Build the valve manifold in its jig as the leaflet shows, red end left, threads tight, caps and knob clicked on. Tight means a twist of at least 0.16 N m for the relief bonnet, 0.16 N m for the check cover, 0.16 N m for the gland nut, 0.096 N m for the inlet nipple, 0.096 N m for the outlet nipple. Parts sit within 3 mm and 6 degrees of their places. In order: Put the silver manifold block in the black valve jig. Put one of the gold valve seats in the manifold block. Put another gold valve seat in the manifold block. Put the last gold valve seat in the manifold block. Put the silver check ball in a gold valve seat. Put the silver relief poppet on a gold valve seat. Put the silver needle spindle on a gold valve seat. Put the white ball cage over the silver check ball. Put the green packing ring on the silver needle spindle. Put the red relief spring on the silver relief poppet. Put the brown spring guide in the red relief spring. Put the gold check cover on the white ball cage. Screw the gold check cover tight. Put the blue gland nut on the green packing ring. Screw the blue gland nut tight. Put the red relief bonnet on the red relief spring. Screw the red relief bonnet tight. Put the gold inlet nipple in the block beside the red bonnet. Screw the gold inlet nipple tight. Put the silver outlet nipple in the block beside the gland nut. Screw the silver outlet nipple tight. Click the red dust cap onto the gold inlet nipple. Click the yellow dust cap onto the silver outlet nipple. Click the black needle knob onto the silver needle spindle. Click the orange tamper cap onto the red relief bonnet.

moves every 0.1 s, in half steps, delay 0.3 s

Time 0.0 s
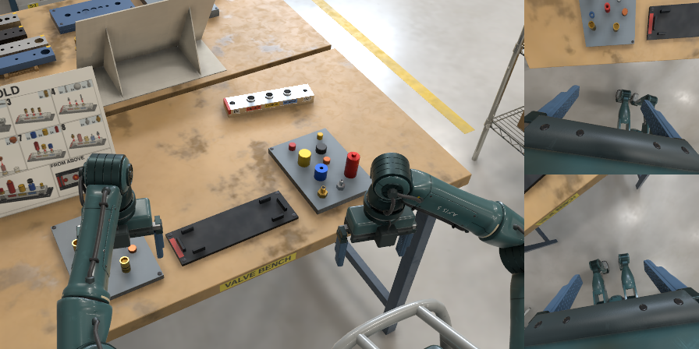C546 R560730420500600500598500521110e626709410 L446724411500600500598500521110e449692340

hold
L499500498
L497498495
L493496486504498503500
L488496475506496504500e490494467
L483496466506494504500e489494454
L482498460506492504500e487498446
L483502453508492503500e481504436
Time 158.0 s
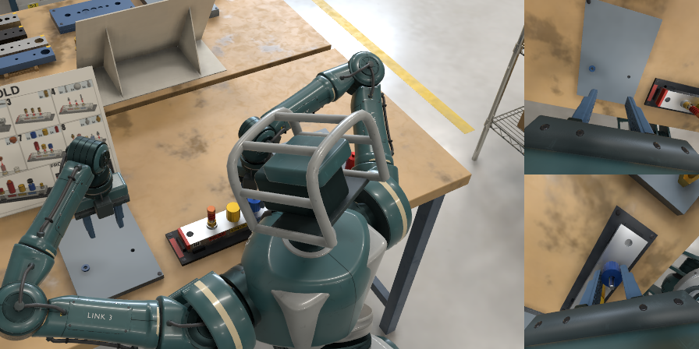C546 R506770488500600500589500453032e566705532 L427752451499600500588501547051e410718381

R499502503500604500500
R499502503503604501500e505468478
R499502503502604499500
R499502503500604500500e503466474
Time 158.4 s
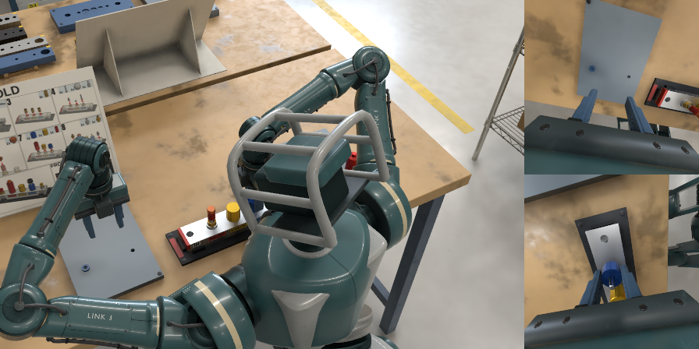C546 R506770488500600500521500402032e567699528 L427752451499600500588501547051e410717381

R497502504503604501500
R498502505503604501500
R498502505501604502500
R500502504502604499500e502462463
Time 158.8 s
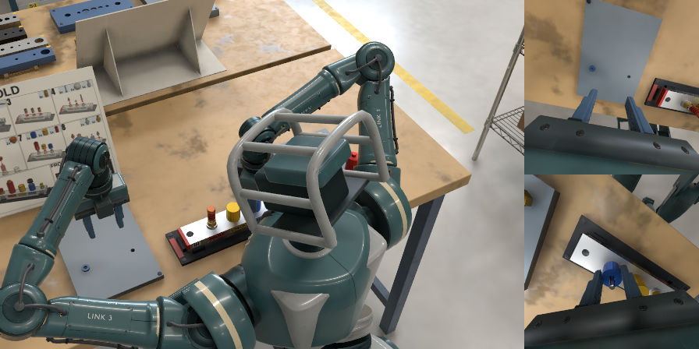C546 R506770488500600500447500415032e568692523 L427752451498600500588501547051e410717381

R500500504502604499500
R500500504502604499500e499478476
R500500504502602499500e499494494
R500500504502594499500e500496496
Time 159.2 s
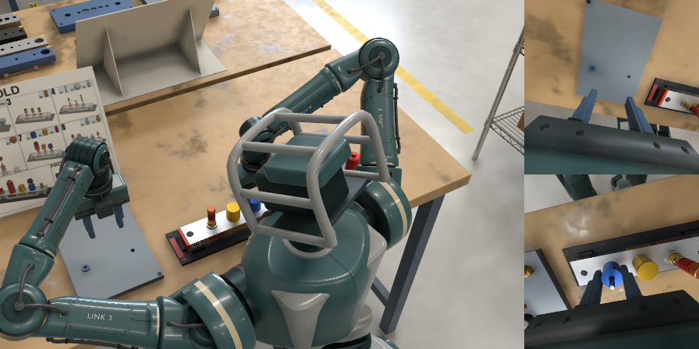C546 R506771488500600500406499467032e568685516 L427752451499600500588501547051e410718381

R501500506500580500500
R501500506500556500500
R501500506502530499514
R501500506502512499510
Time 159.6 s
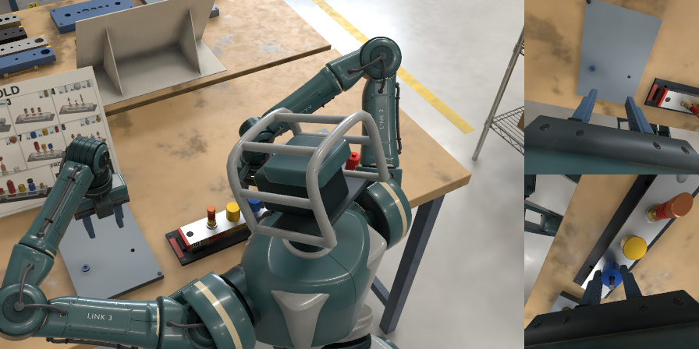C546 R506771488499600500407500538032e568683514 L427752451499600500588501547051e410718381

hold
R500500500
R499500498500492500500
R500500500500454500500
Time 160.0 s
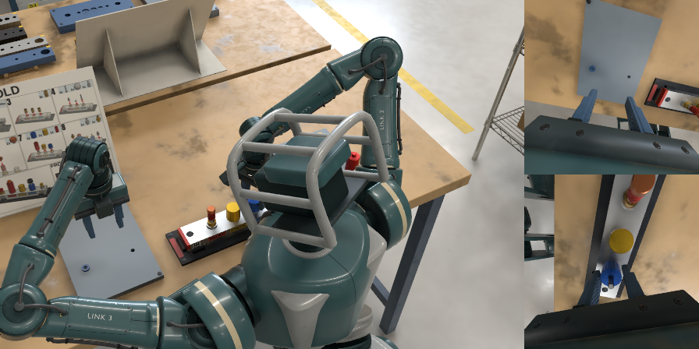C546 R506771489500600500417500556042e568682512 L427752452499600500588501547051e410718381

R500500500500412500500
R500500500500392500500
R500500500500390500500
R499502498500390500500e495532531
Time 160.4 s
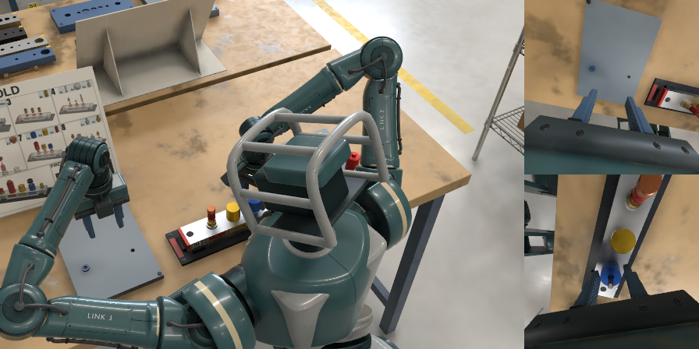C546 R506771489500600500407500536042e569685516 L427752451499600500588501547051e410718381

R499502498500390500500
R500500500500390500500
R500500500500390500500
R500500500500388500500e495528521
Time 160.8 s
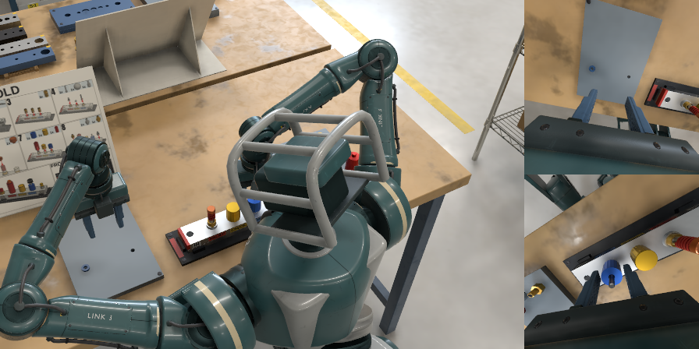C546 R506771489500600500410500455042e568693524 L427752451499600500588501547051e410717381

R502500499500388500500
R500500500500390500500
R500500500500390500500
R500500500500390500500e495526513
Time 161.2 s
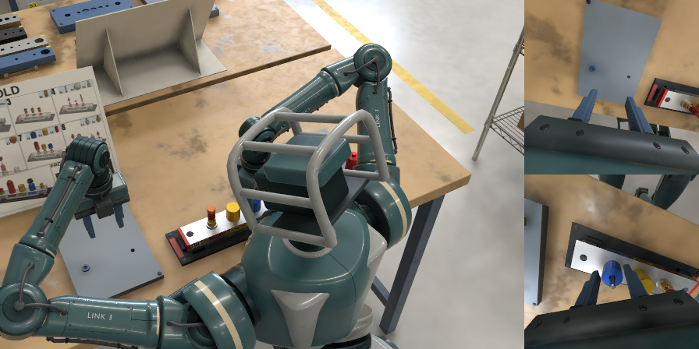C546 R506771489499600500483500402042e567700529 L427752451499600500588501547051e409717381

R502500499500390500500
R499500498500388500500
R500500500500388500500e492526511
R500500500500390500500
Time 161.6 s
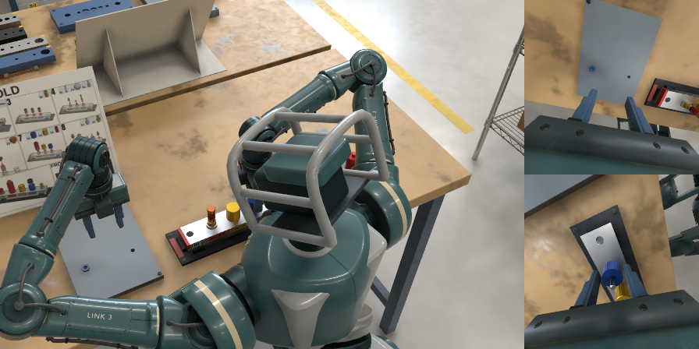C546 R506770489499600500560501420042e566707533 L427752451499600500588501547051e410718381

R500500500500390500500
R500500500502388499500e492524511
R500500500500390500500
R499500498500390500500
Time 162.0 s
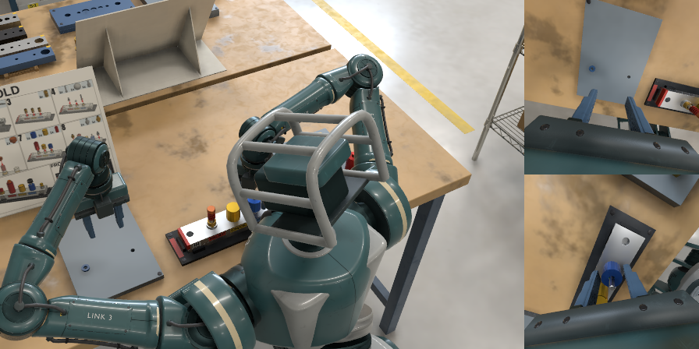C546 R506770489499600500598501480042e565713535 L427752451499600500588501547051e410718381

R500500500500388500500e492522506
R500500500500388500500
R500500500500390500500
R500500500502390499500e489522505
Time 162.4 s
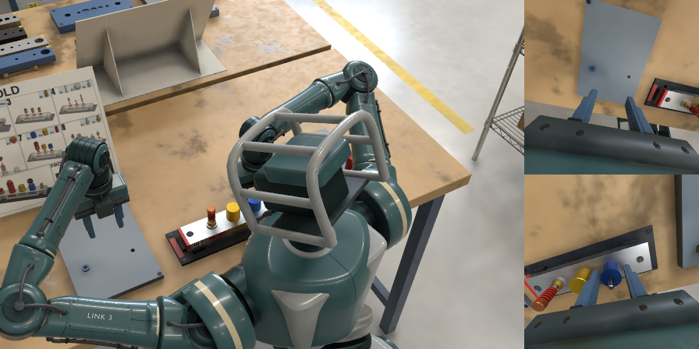C546 R506770489499600500581501559042e563718537 L427752451499600500588501547051e410718381

R499500498502388499500
R499500498500388500500e491522504
R500500500500398500500
R501500502500436500500
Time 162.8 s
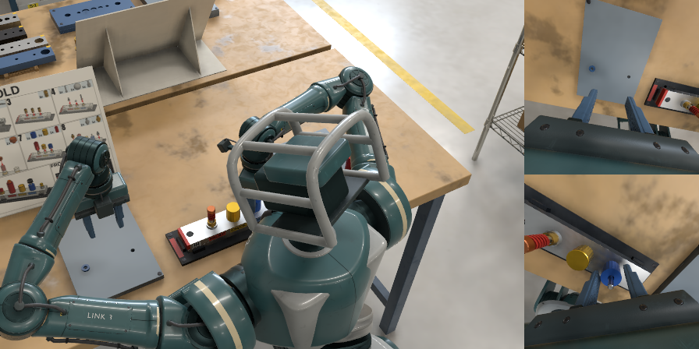C546 R506770489499600501500499600042e561723539 L427752451499600500588501547051e409718381

R500500500500476500500
hold
R500500500500500500460
R500500500500500500460
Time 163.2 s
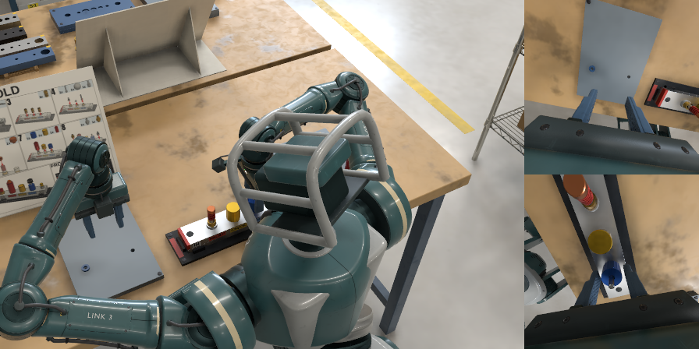C546 R506770489499600500453499588042e560727539 L427752451499600500588501547051e410717381

R500500500500500500460
hold
hold
hold
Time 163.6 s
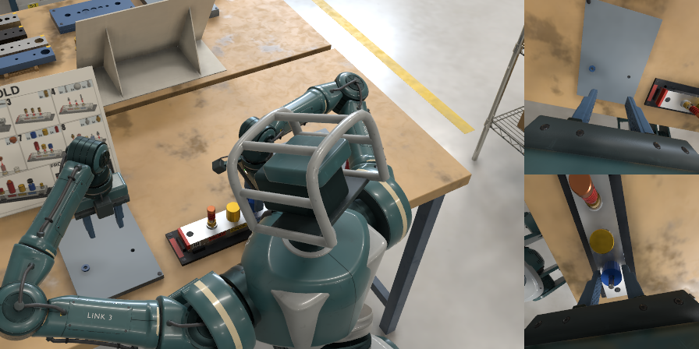C546 R506770489499600500452499588033e560727539 L427752451499600500588501547051e410718381

R500502500500546500500e505486497
R500502500500592500500
R500502500500610500500
R500502500500610500500e506476495
R500502500500610500500
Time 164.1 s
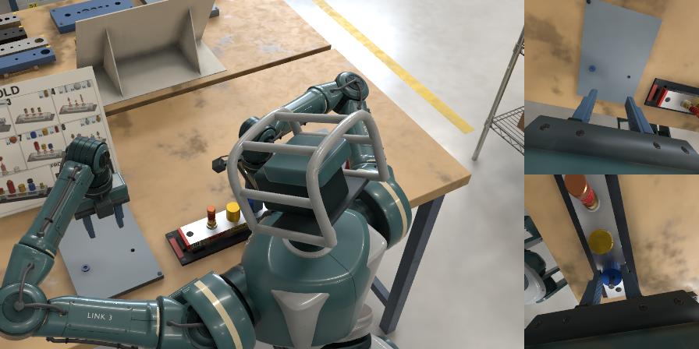C546 R506770489499600500474499596032e561724539 L427752451499600500588501547051e410718381

R500502500500610500500e511474495
R500502500500610500500
R500502500500612500500
R501502502500610500500e509474491
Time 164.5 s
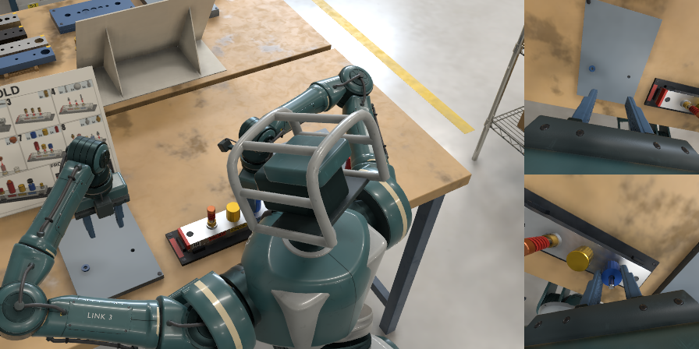C546 R506770489499600501553500585032e562719537 L427752451499600500588501547051e409718381

R501502502500610500500
R501502502500612500500
R501502502500612500500e508472489
R501502502500610500500
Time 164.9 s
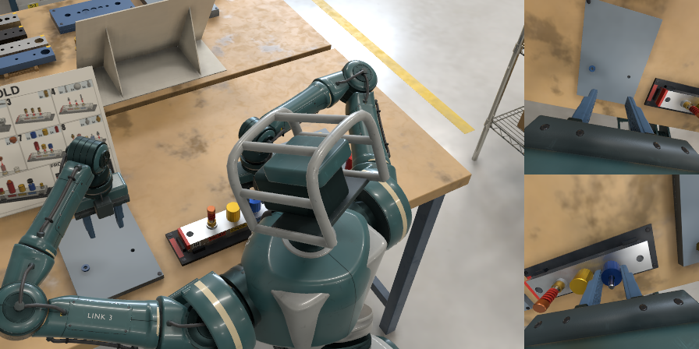C546 R506770489500600501598500519032e564714536 L427752451499600500588501547051e410718381

R501502502500610500500
R501502502500610500500e506472486
R501502502500610500500
R501502502500610500500
